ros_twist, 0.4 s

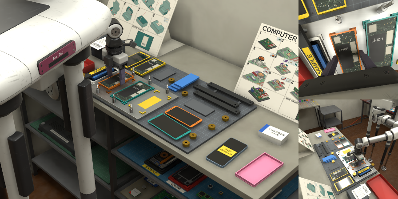R 688 110 899, 0 0 -100, -28 -96 0, 66. Base. Camera -774 -891 1929, 73 42 -54, 49 -87 -2

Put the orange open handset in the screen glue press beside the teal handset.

twist: {linear: {x: -0.001, y: 0.001, z: -0.012}, angular: {x: 0.00, y: 0.00, z: 0.00}}
gripper: {position: 0.061}
cmd_vel: {linear: {x: 0.000, y: 0.000}, angular: {z: 0.000}}
